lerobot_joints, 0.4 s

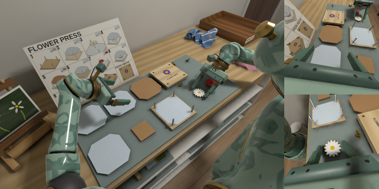R joints 36 65 -23 119 -99 84 -79, 446 -221 30, 3 72 -69, 100 -4 0, 65. L joints 80 35 -53 82 -103 88 -86, 619 99 102, 5 -77 -64, -99 5 -14, 110. Torso joints 185. Base. Camera 173 319 595, 55 -41 -73, -63 -78 -3
{"right_j1.pos": 35.5, "right_j2.pos": 64.6, "right_j3.pos": -22.9, "right_j4.pos": 118.8, "right_j5.pos": -99.4, "right_j6.pos": 84.2, "right_j7.pos": -79.0, "right_grip.pos": 59, "left_j1.pos": 80.4, "left_j2.pos": 35.1, "left_j3.pos": -52.6, "left_j4.pos": 82.1, "left_j5.pos": -102.5, "left_j6.pos": 87.8, "left_j7.pos": -85.9, "left_grip.pos": 100, "t1.pos": 184.8, "forward.pos": 0.0, "left.pos": 0.0, "turn_left.pos": 0.0}

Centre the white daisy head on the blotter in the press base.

{"right_j1.pos": 35.3, "right_j2.pos": 64.6, "right_j3.pos": -22.6, "right_j4.pos": 119.0, "right_j5.pos": -99.5, "right_j6.pos": 83.9, "right_j7.pos": -78.4, "right_grip.pos": 54, "left_j1.pos": 80.4, "left_j2.pos": 35.1, "left_j3.pos": -52.6, "left_j4.pos": 82.0, "left_j5.pos": -102.5, "left_j6.pos": 87.8, "left_j7.pos": -85.9, "left_grip.pos": 100, "t1.pos": 184.8, "forward.pos": -0.2, "left.pos": -0.1, "turn_left.pos": 0.0}
